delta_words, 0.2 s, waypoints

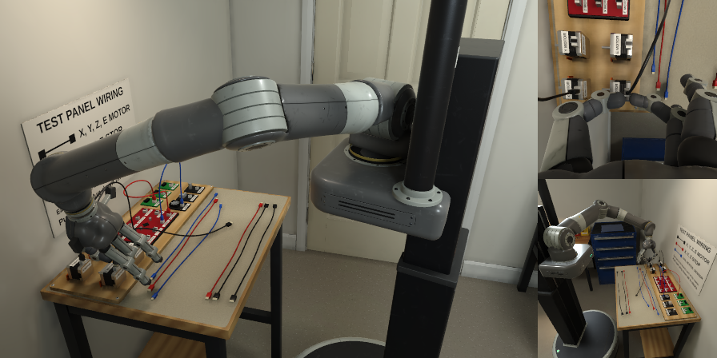R -367 614 796, 9 95 31, 96 0 -28, 5, tips 0 -15 158, 30 95 176, 0 13 161, -30 95 176. Base. Camera 694, 0 45 89, 100 1 0

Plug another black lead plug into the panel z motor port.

R near 2 tipnear 5 tipleft 2 close 5t500506496i500499500m500490495r500500500 B501500500
